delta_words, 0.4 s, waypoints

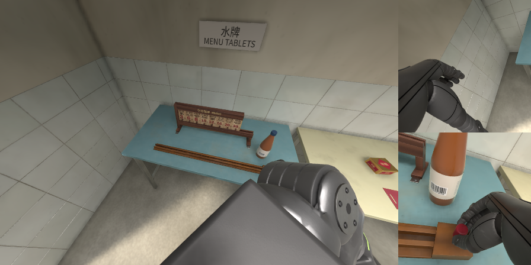R 400 669 355, -30 93 22, 60 0 80, 14, tips 13 27 105, 18 54 105, 3 53 106, -11 47 103, -24 49 92. L -434 127 64, 0 100 0, 62 0 -78, 81, tips 13 10 103, 18 -89 104, 3 -90 105, -11 -90 102, -24 -88 86. Base. Head -39 47. Camera 719, 0 73 68, 100 0 0

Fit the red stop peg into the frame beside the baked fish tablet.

R up 25 close 14t501516494i499492497m500494498r500500500l500501500 L away 1 B500500501
